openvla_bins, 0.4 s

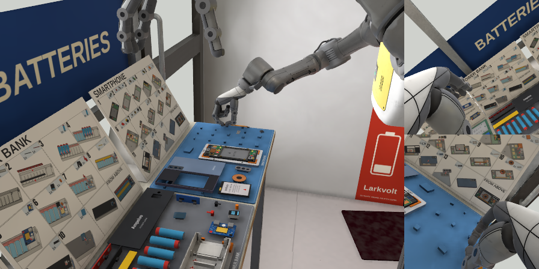R 84 -35 1415, -5 96 27, -100 -7 6, 0, tips 18 42 122, 19 61 124, 7 47 73, -11 45 64. L -36 -127 540, 1 90 43, 96 11 -25, 104, tips 9 10 133, 25 -112 135, 6 -113 135, -11 -113 131. Base. Camera 1464, -1 -90 -43

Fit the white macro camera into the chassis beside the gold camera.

123 135 101 128 90 109 0 128 128 128 128 128 128 128 128 128 128 128 128 128 128 128 128 128 128 255 128 128 128 128 128 128 128 128 128 128 128 128 128 128 128
